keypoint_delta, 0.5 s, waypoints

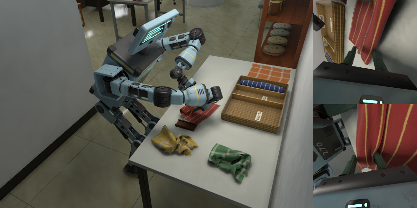R 144 983 1261, -64 68 35, 60 73 -33, 50. L 202 985 1369, 63 70 -34, -62 71 33, 49. Base. Camera 1825, -4 60 80, 100 7 0

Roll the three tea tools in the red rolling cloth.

R500499501505504498495492506 L502501498499500502500501502 B500500500
